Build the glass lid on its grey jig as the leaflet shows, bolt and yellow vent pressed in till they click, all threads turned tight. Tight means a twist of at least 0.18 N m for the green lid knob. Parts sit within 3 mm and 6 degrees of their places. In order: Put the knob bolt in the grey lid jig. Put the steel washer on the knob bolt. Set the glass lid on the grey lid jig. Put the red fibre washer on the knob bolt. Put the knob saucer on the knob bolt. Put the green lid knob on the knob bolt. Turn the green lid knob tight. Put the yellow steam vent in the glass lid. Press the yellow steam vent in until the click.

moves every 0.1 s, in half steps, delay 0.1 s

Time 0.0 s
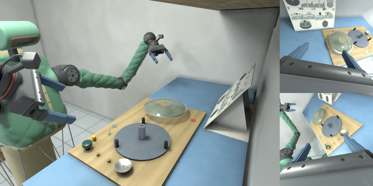C523 R450553348550562561546541421110e355616272 L539566521541561432414501449110e453631603

R496498499 L496496499
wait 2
Re499500504 Le499496498
Re495498503 L498498499e495496496
Re491496504 Le493496494
R496502499e491498504 Le491498493
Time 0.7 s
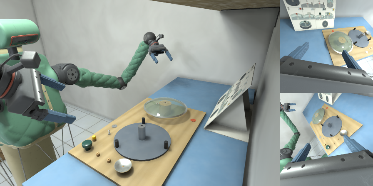C523 R450553348550562561546541421110e354615272 L539566521541561432414501449110e452631603

R498500499e488494505 Le491494493
Re486492504 Le490494493
Re484490506 Le488492492
Re484490506 Le484492491
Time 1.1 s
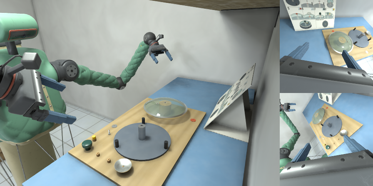C523 R450554348550562561546541421110e350613273 L539566521541561432414501449110e450630601

Re481488507 L496498499e484490491
Re481486507 Le482488491
Re479486507 Le482488491
Re479484507 Le482486491
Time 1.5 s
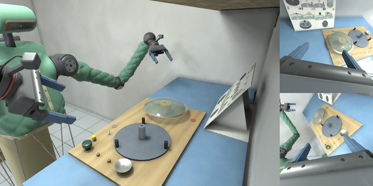C523 R450554348550562561546541421110e345610274 L539566521541561432414501449110e445628599

Re481484507 Le482486491
Re481484507 Le482484491
Re481484507 Le482484491
Re481484509 Le482484491
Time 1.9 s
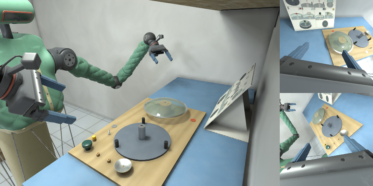C523 R450554348550562561546541421110e340606275 L539566521541561432414501449110e441626597

R496498499e481482509 Le482482491
R496496499e483482508 Le483482493
Re488486507 L496496501e486484492
Re490488507 Le490486493
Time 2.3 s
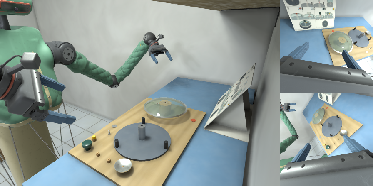C523 R450554348550562561546541421110e336602276 L539566521541561432414501449110e437623595

Re492488506 L498494499e491486495
R498496499e495490505 Le493488496
Re498494506
hold
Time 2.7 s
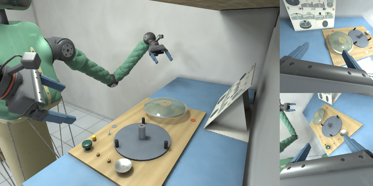C523 R450554348550562561546541421110e333599277 L539566521541561432414501449110e434621594

R496496499
hold
hold
hold
B499501500
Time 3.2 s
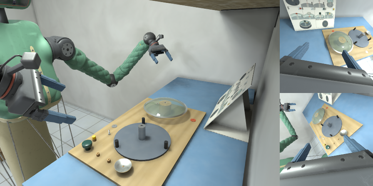C523 R450553348550562561546541421110e333599277 L539566521541561432414501449110e434621594

B495507499
B488518498
L496496505 B481530497
B475540496
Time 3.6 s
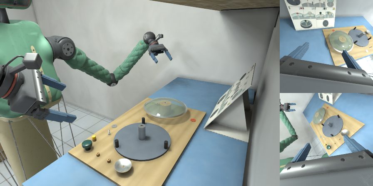C523 R449554354550562561545541421110e332599286 L539566527541561432414502449110e434621602

B470547495
B467551495
B466552495
B468549495
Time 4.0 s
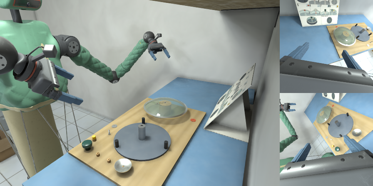C523 R447553379551562560544541420110e328599310 L539566550540561431413501451110e435621625

B472544496
B478534497
B485523498
B493511499
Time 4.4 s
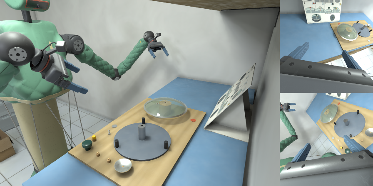C523 R445553395552562559543541419110e325599328 L539566566539560431412501452110e437620641

hold
hold
hold
hold
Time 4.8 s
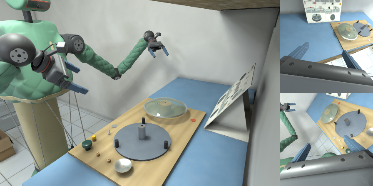C523 R445554395552562559543541420110e325599329 L539566565539561431412501452110e437621642

R500502508498504501496 L499498498500504500500
R502516507495508505486 L502500480502510499495
R506536510489514509500 L508502459507520498500
R510552515485518515482 L513506439509528496490
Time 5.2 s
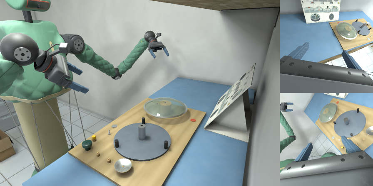C523 R446557397552566554537539416096e326598329 L540567561534562429409503458105e440618643

R516572525479526521500 L519512420512538495500
R520586533474534526479 L522516407512546493493e577442491
R519590535472536525500 L525514405512550493500e587438481
R517590534472536525500 L523514405514550494500e590432476
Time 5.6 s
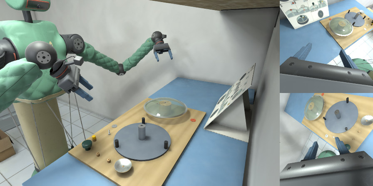C523 R451575403549582529511528405057e335597329 L545571543514568428401509489093e454607641

R514580531474532524481 L518510414512544495493e580414488
R511568526477528521500 L516508423510538494500e572426481
R508562523481524517500 L515508432510536494500e571446464
R509560521483522516492e554494513 L515510432510536494494e574484430
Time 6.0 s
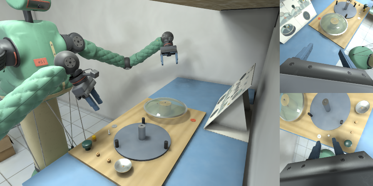C523 R454591409539592505487511401038e348599333 L550574526495574433403512520086e469592637

R508560515488516513500e538470496 L518510428510538494500e577512399
R507560510489512509500e526476497 L521510421512540495500e579518383
R507564506491510508500e517504507 L522512415512544493493e581508375
R505566505495506505500 L524512407514548494500e580498367
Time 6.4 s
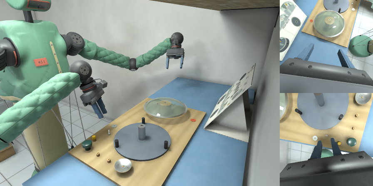C523 R457605412531595494476501403030e354595333 L555577511479579443413512548073e484593617

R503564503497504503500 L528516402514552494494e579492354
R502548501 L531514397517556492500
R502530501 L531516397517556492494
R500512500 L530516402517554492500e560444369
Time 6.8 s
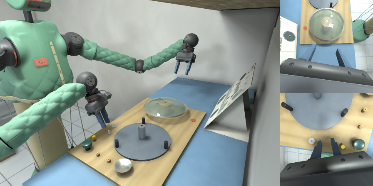C523 R458616412529595492475499403030e353600335 L562581489464586464440508580061e499589587

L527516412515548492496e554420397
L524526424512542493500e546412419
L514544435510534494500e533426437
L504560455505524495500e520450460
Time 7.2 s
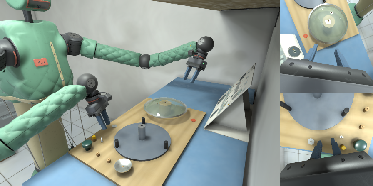C523 R458617412530595492475499403030e353600335 L567588472459590485469501595057e508572572

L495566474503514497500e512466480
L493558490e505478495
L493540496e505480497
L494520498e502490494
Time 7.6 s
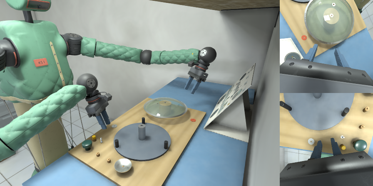C523 R458616412530595492475499403030e353600335 L567601469459591490475500597057e510566573

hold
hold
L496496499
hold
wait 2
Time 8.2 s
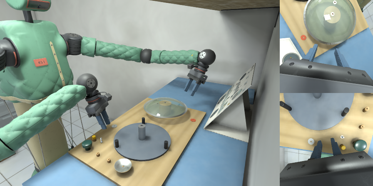C523 R458616412530595492475500403030e353600335 L567601468459591489475500597057e510565573

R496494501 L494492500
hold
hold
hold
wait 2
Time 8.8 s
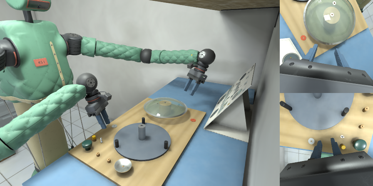C523 R458616412530595492475500403030e353600335 L566601468459591489474500597057e510565573

hold
R492496491500502500500
R487492480500504500500
R482488462500508500500
R476488445500512500500
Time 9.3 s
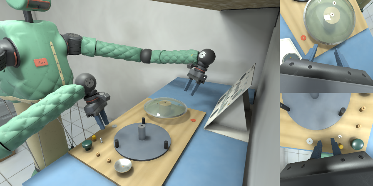C523 R456615408529595491472499404030e350599333 L566601468459591489475500597057e510565573

R475494441502512501500
R481500451502510501500
R490508468500506500500
R498514487
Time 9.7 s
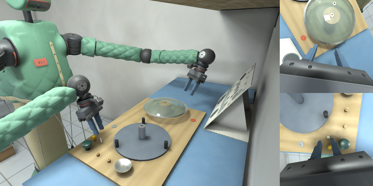C523 R452615398528595490465500406030e341597330 L566601468459591489474500597057e510565574

R501510498
hold
hold
hold
hold
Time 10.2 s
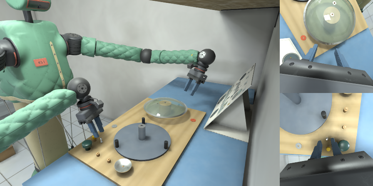C523 R453617398528595489465500406030e340597330 L566601468459591489475500597057e510565573

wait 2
R501508498
R503518497
R505528495
R508530494
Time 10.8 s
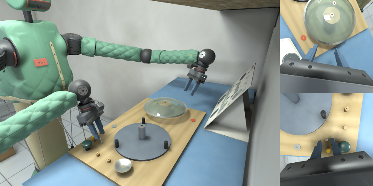C523 R454621397528595489465500406030e340599331 L566601468459591489475500597057e510565573

R507526496
R505516497
R500506500
hold
